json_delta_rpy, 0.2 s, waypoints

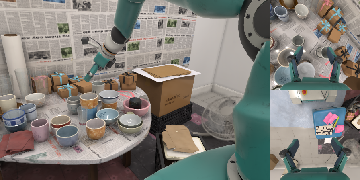R 439 10 666, 0 0 -100, 0 100 0, 96. L 153 871 551, -28 57 -77, 70 67 24, 75. Camera -156 153 803, 56 73 -38, 80 -59 5

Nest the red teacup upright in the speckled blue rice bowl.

{"right": {"position": {"x": 0.1, "y": 0.0, "z": -0.1}}, "left": {"position": {"x": -27.6, "y": -18.2, "z": 1.9}, "rotation": {"roll": -3.5, "pitch": -7.3, "yaw": 14.3}}}
